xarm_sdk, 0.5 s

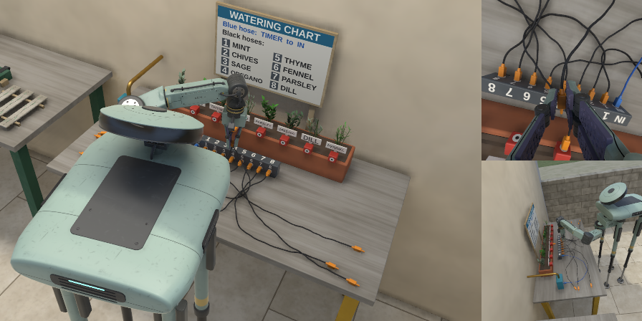R 647 -86 149, -1 0 -100, -9 100 0, 13. Base. Camera -701 -386 1320, 72 14 -67, 25 -97 6
arm.set_servo_cartesian([647.4, -85.7, 149.1, 179.7, -0.5, -174.8])
arm.set_gripper_position(92)
base.move(0.0, 0.0, 0.0)

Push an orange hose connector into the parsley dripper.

arm.set_servo_cartesian([710.0, -156.7, 137.6, 180.0, 0.2, -189.0])
arm.set_gripper_position(1)
base.move(0.2, -0.1, 0.0)
